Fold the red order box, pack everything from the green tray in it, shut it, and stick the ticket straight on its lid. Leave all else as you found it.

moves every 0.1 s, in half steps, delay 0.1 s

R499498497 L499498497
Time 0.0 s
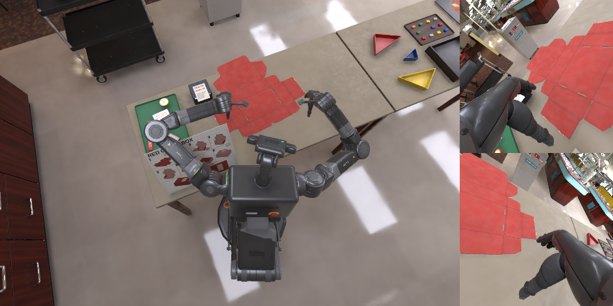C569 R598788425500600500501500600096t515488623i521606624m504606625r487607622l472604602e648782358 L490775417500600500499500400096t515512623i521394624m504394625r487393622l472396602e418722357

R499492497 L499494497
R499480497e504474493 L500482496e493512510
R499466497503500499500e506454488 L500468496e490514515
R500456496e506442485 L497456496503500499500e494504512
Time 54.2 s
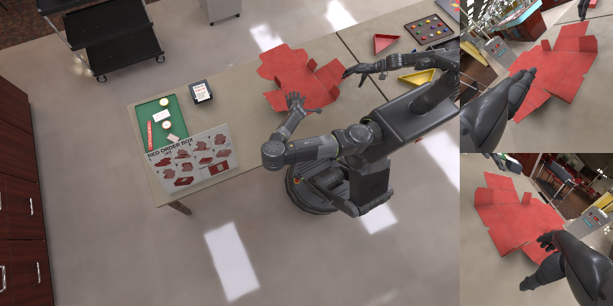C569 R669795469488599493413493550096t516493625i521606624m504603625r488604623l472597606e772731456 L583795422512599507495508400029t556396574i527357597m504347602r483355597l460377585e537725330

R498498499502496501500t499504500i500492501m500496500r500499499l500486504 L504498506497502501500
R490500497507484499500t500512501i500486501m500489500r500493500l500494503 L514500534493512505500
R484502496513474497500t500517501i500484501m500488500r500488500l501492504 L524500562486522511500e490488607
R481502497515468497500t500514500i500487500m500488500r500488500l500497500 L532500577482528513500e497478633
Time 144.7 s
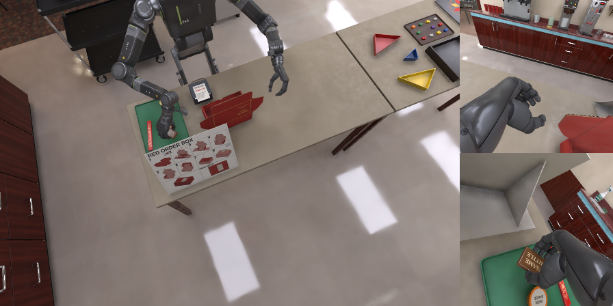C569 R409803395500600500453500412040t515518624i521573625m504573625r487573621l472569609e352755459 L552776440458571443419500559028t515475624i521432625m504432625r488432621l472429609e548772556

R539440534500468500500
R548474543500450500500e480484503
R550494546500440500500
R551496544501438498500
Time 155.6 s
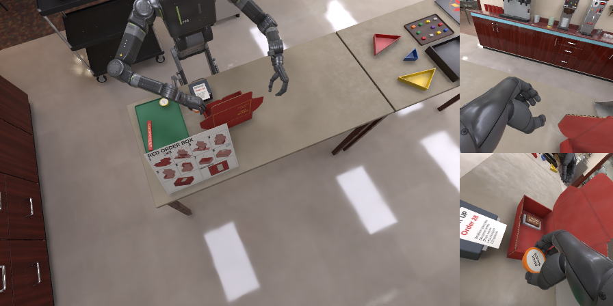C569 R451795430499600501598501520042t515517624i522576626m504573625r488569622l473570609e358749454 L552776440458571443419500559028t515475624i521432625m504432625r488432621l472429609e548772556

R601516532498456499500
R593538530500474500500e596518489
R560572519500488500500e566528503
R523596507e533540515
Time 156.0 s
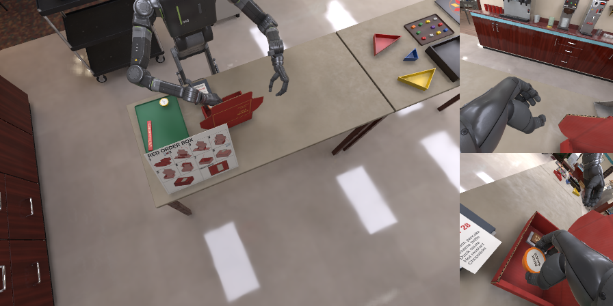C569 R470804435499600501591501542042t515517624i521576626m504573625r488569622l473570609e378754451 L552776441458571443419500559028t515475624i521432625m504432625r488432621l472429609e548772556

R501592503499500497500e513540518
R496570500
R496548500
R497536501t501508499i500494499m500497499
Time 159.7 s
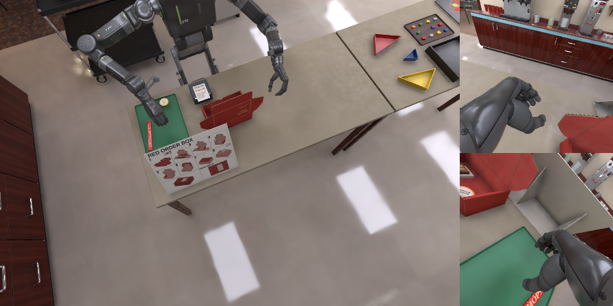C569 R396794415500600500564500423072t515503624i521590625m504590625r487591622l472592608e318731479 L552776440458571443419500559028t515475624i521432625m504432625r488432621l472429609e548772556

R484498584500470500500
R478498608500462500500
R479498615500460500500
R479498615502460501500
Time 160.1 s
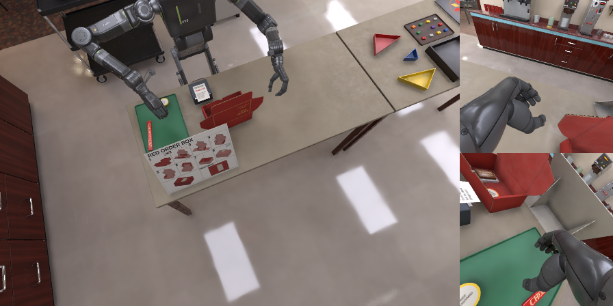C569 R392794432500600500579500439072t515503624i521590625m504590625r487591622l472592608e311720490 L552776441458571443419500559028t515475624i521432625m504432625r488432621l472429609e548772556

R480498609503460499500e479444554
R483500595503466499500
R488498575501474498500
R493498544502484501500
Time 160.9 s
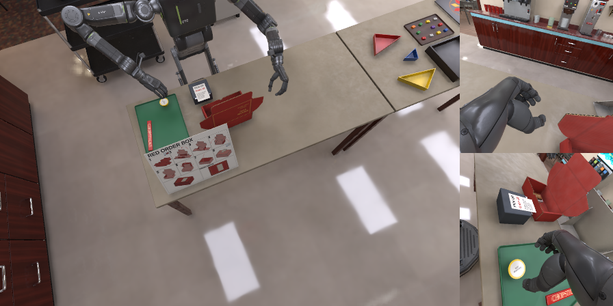C569 R388794457500600500594500466072t515503624i521590625m504590625r487591622l472592608e308709500 L552776441458571443419500559028t515475624i521432625m504432625r488432621l472429609e548772556

hold
R502536496
R501574494
R503590495
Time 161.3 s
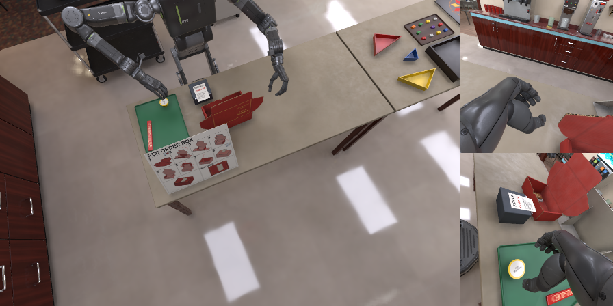C569 R388800457500600501594500466072t515503624i521590625m504590625r487591622l472592608e309713497 L552776441458571443419500559028t515475624i521432625m504432625r488432621l472429609e548772556

R503586495
R501572498
R500556500
R502540501
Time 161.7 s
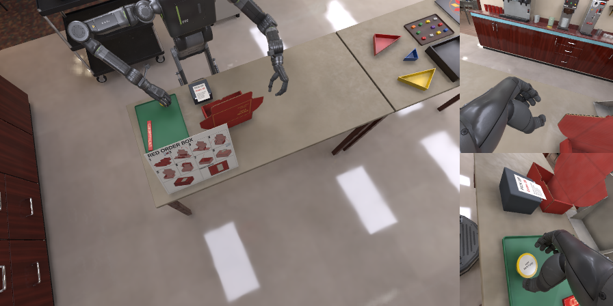C569 R388817456500600501594500466072t515503624i521590625m504590625r487591622l472592608e311722490 L552776440458571443419500559028t515475624i521432625m504432625r488432621l472429609e548772556

R501528503
R500512500
R500502500
hold
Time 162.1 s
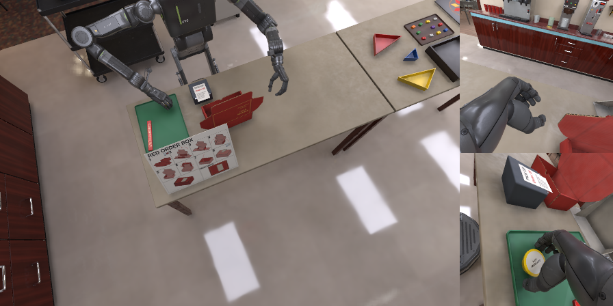C569 R388822456500600501594500466072t515503624i521590625m504590625r487591622l472592608e312724489 L552776441458571443419500559028t515475624i521432625m504432625r488432621l472429609e548772556

Rt500503500i500496500m500497500r500498500l500494501
Rt500508500i500491500m500492500r500492500l500489501
Rt500512500i500487500m500488500r500488500l500486501
Rt500511500i500487500m500488500r500488500l500490500
Rt500510500i500495500m500490500r500490500l500495500
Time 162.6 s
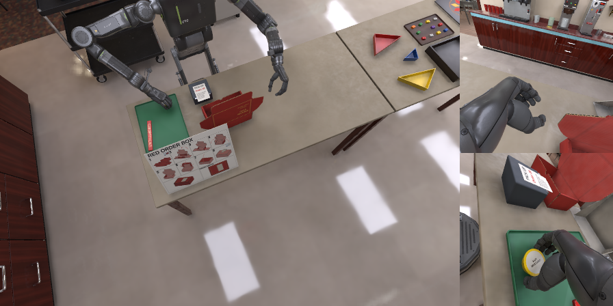C569 R388822456500600501594500466054t515512624i521580625m504581625r487582622l472579609e312724489 L552776441458571443419500559028t515475624i521432625m504432625r488432621l472429609e548772556

Rt500503500i500495500m500495500r500495500l500498500
Rt501501500i500498500m500501500r500495500l500497500
Rt501507499i500494499m500500499l500498500
Rt501515498i500492499m500498499
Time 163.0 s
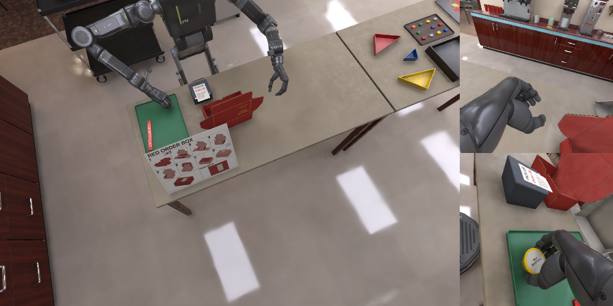C569 R388822456500600501594500466047t515514625i521576625m504576625r487574622l472575609e312724489 L552776441458571443419500559028t515475624i521432625m504432625r488432621l472429609e548772556

Rt501516497i500491498
Rt501517497i500488498m500495499r500498500l500498500
R502488501i499487498m500494499r500497500l500496500
R502472501t501514498r500497500
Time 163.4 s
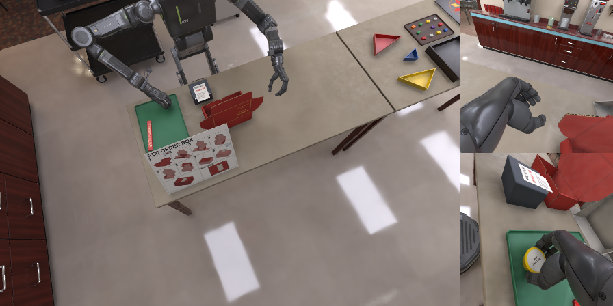C569 R388822456500600501594500466042t515519624i521576625m504575625r488571622l472574609e312724489 L552776441458571443419500559028t515475624i521432625m504432625r488432621l472429609e548772556

R502454501
R500438500
R502430501
R502432501
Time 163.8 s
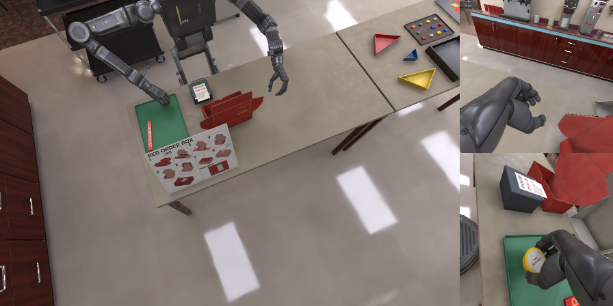C569 R388812456500600500594500466042t514518624i521576625m504574625r488569622l472571609e310717493 L552776441458571443419500559028t515475624i521432625m504432625r488432621l472429609e548772556

R502456501
hold
hold
hold
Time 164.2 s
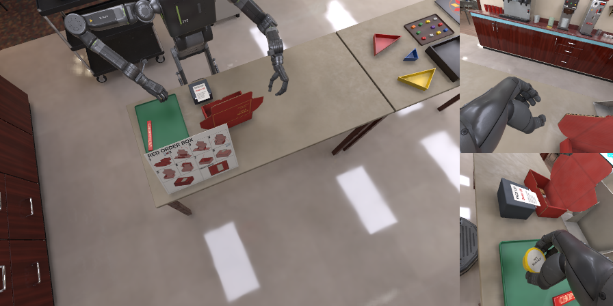C569 R388804456500600500594500466042t514518624i521576625m504574625r488569622l472571609e309714495 L552776441458571443419500559028t515475624i521432625m504432625r488432621l472429609e548772556

hold
R522462493500498500500
R548432486500494500500
R582446477500484500500
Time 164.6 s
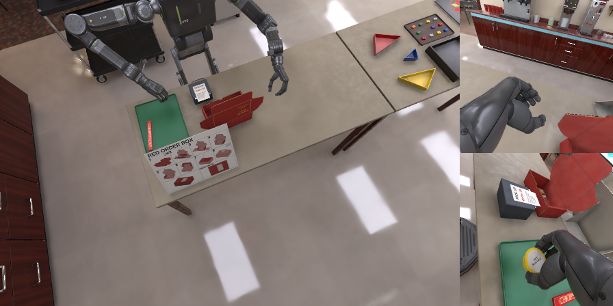C569 R391800455500600500594500467042t514518624i521576625m504574625r488569622l472571609e309714495 L552776441458571443419500559028t515475624i521432625m504432625r488432621l472429609e548772556

R609480468500474500500
R621496461500470500500
R624498460500470500500e583598401
R625498463500470500500
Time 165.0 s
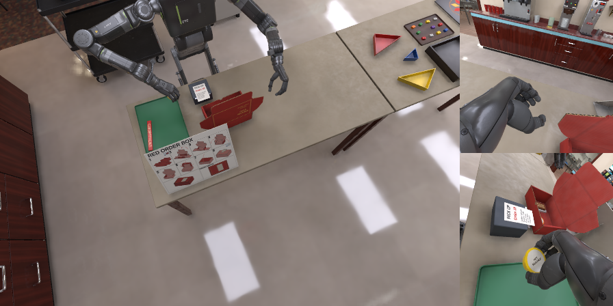C569 R413795448500600501599500485042t514518624i521576625m504574625r488569622l472571609e322736476 L552776441459571443419500559028t515475624i521432625m504432625r488432621l472429609e548773556

R624496465498468499500
R623496467498468499500
R623496467498468499500
R621498466498470499500
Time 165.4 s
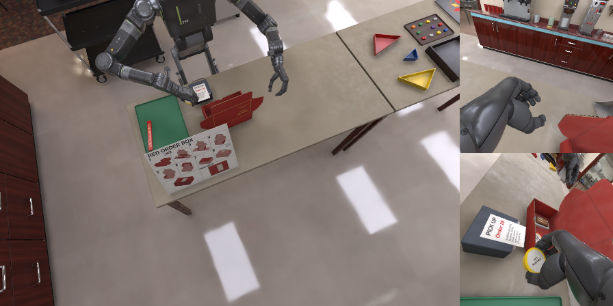C569 R440795440499600501600501509042t514518624i521576625m504574625r488569622l472571609e347748459 L552776440458571443419500559028t515475624i521432625m504432625r488432621l472429609e548773556

R621498466498470499500
R624498465498474499500
R621500466498478499500
R608522470498488499500e626498486
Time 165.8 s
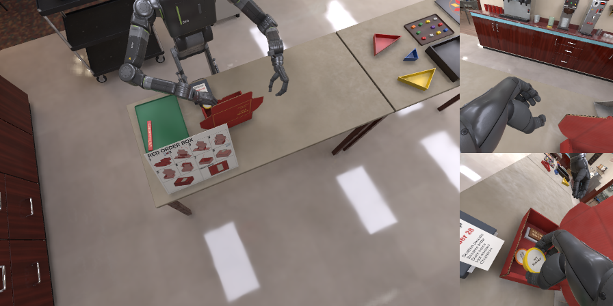C569 R466795432499600501596500529042t514518624i521576625m504574625r488569622l472571609e377751450 L552776440458571443419500559028t515475624i521432625m504432625r488432621l472429609e548773556

R592548475498496499500
R554578483
R517596493
R496588498
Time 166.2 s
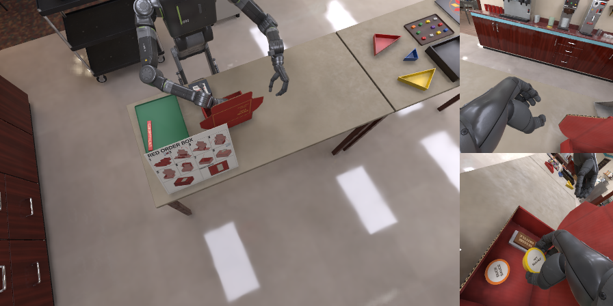C569 R483808427499600501594501533042t514518624i521576625m504574625r488569622l472571609e394756453 L552776441458571443419500559028t515475624i521432625m504432625r488432621l472429609e548772556

R493564501
R496546503
R497532501t501511499i500491499m500497500
R497518501t500504500i500497500m500499500
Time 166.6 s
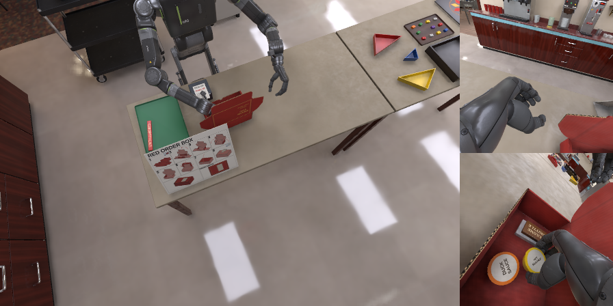C569 R483821427499600500595500533042t514518624i521576625m504574625r488569622l472571609e396761455 L552776441458571443419500559028t515475624i521432625m504432625r488432621l472429609e548772556

Rt500499500i500501500m500501500r500501500l500501500
Rt500499500i500501500r500502500l500502500
Rt500499500i500502500m500502500r500503500l500503500
Rt500498500i500502500m500503500r500503500l500503500
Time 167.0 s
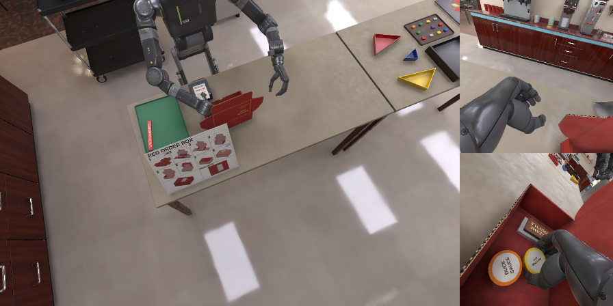C569 R483823427500600500595500533046t514515624i521577625m504575625r488570622l472572609e396761456 L552776441458571443419500559028t515475624i521432625m504432625r488432621l472429609e548772556

Rt500495500i500506500m500506500r500507500l500507500
Rt501490500i500509500m500510500r500516500l500516500
Rt501493500i500507500r500512500
Rr500510500
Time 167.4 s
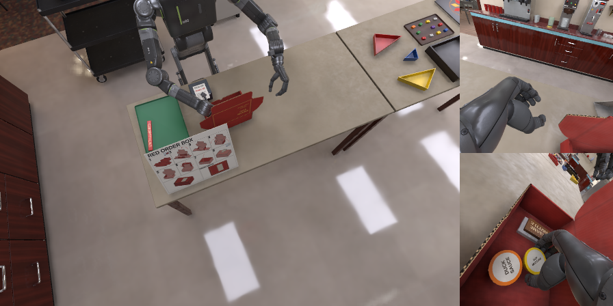C569 R483823427500600500595500533060t515509625i521585626m504583625r487582622l472585610e396761456 L552776441458571443419500559028t515475624i521432625m504432625r488432621l472429609e548772556

Rm500502500
Rm500502500
R497490501
R498450499
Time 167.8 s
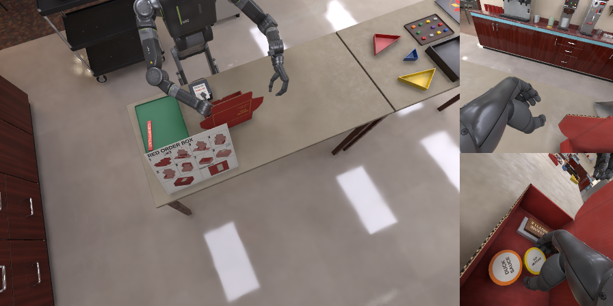C569 R483823427500600500595500532065t515507624i521586626m504586625r487588622l472589609e396761456 L552776441458571443419500559028t515475624i521432625m504432625r488432621l472429609e548772556

R496406500e479460476
R478384495e464448470
R453392491t500503500i500498500m500497500r500498500l500499500
R414426483t500508500i500492500m500492500r500492500l500493500
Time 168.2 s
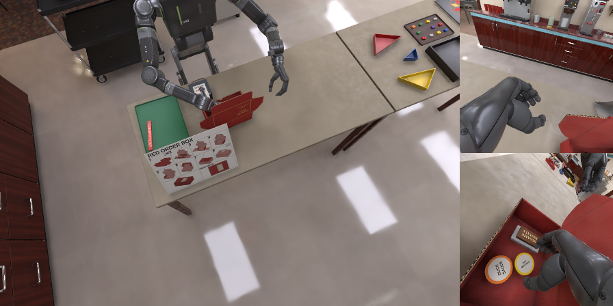C569 R480804426500600499595501532065t515507624i521586626m504587625r487588622l472589609e387752450 L552776441458571443419500559028t515475624i521432625m504432625r488432621l472429609e548772556

R384466476502502501500t500501500i500499500m500499500r500494500l500495500
R366490472503504499500t500506500i500497500m500499500r500494500l500495500
R369496471503506499500t500501500i500498500m500498500r500498500l500500499e400492516
R367498470502506501500t500504500i500495500m500495500r500495500l500496500e401486521
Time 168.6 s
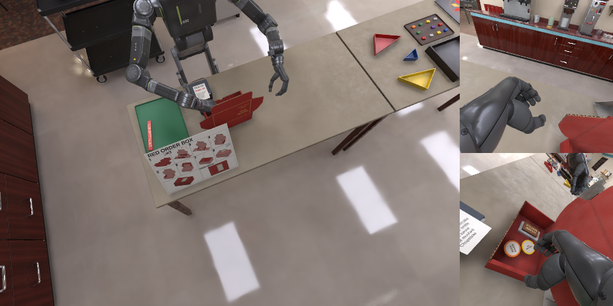C569 R456797421500600500595500531056t515512625i521583626m504584625r487581622l472583609e366750452 L552776441458571443419500559028t515475624i521432625m504432625r488432621l472429609e548772556

R368496473500506500500t500504500i500495500l500496500e408484525
R368498473500506500500t500504500i500495500m500495500l500496500e416484529
R369496471502506501500t500500499i500499500m500499500
R371496472502506501500t500506499i500496499m500498500
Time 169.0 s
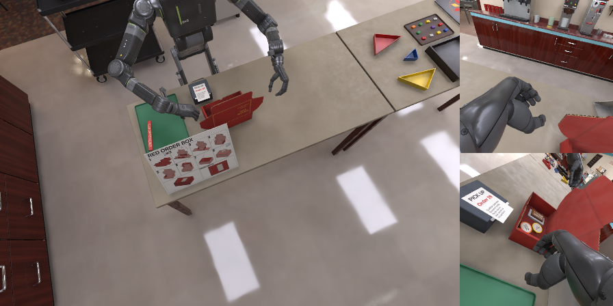C569 R427796414500600500597500526046t515516624i521576626m504578625r487576622l472578609e347746458 L552776441458571443419500559028t515475624i521432625m504432625r488432621l472429609e548773556

R371496472499506502500t500501500i500499500m500498500
R368498473499506502500t500504500i500497500m500499500
R370496473502506501500t500510499i500495500m500497500
R371496472502506501500t500500501i500501500m500499500e465476520
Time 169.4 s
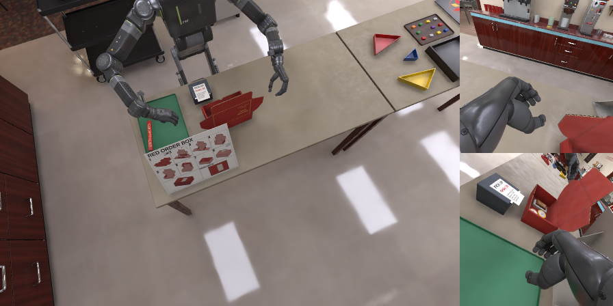C569 R399796408500600500598500522041t515519624i521574625m504576625r487576622l472578609e335743465 L552776440458571443419500559028t515475624i521432625m504432625r488432621l472429609e548773556

R375496472500506500500t500498500i500502500
R393494476499506502500t500494501
R418496485
R454496492
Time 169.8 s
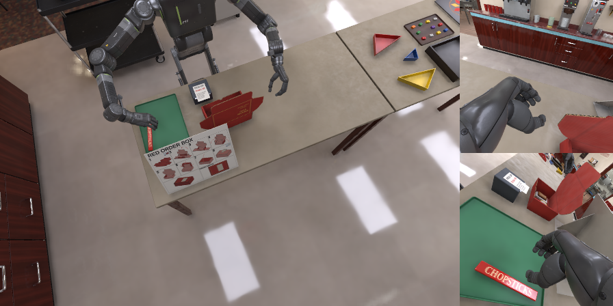C569 R375795402500600500598500517041t515519624i521575625m504575625r487576622l472578609e331739467 L552776440458571443419500559028t515475624i521432625m504432625r488432621l472429609e548773556

hold
hold
hold
R501498503
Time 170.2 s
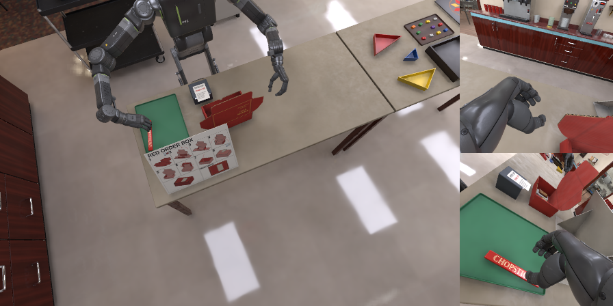C569 R371795401500600500598500517042t515518625i521575625m504575625r488576622l472578609e331739467 L552776440458571443419500559028t515475624i521432625m504432625r488432621l472429609e548773556

hold
R499518502
R499554502500502500500
R498580504
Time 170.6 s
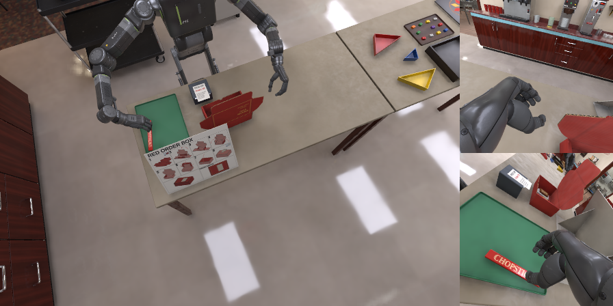C569 R371801401500600500599500517042t515518625i521575625m504575625r487576622l472578609e332741467 L552776440458571443419500559028t515475624i521432625m504432625r488432621l472429609e548773556

R498586504
R498578504
R501564503
R501546503
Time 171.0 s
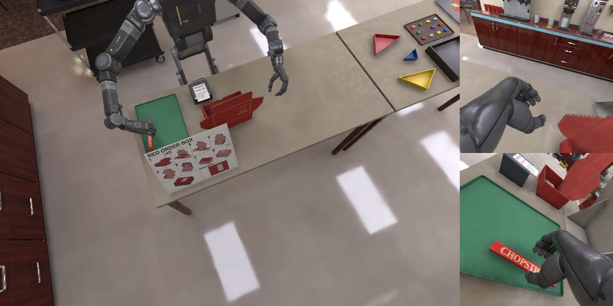C569 R370818401500600501599500517042t515518625i521575625m504575625r488576622l472578609e337749466 L552776440458571443419500559028t515475624i521432625m504432625r488432621l472429609e548773556

R501532503
R501520503
R501508503
hold
